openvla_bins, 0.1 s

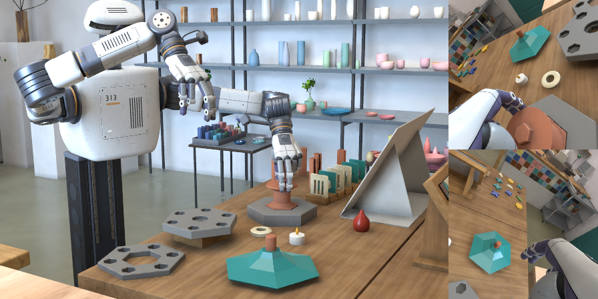R -65 -87 1427, 2 98 21, 61 15 -77, 92, tips 15 -7 124, 24 98 126, 6 101 125, -10 40 66, -21 39 60. L 161 94 1705, 4 98 21, -11 -20 97, 81, tips 15 1 124, 24 -95 125, 6 -95 125, -10 -42 56, -22 -41 51. Base. Camera 547, -2 -98 -21

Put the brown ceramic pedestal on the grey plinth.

125 136 133 131 135 126 189 128 133 128 128 125 128 128 125 128 128 128 128 128 128 128 128 127 128 128 128 128 226 128 130 128 128 126 128 128 126 128 128 128 128 128 128 128 128 128 128
